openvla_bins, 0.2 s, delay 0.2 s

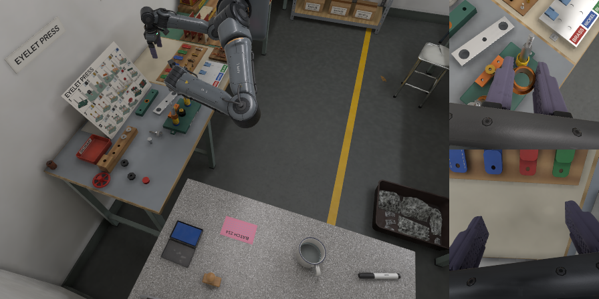R -388 -571 1595, 4 56 83, -12 82 -55, 94. L -202 -297 1283, -10 -17 98, 98 -16 7, 26. Base. Camera 1919, -4 -56 -83

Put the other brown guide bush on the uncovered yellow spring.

128 128 128 128 128 128 255 127 118 133 128 128 128 50 128 128 128
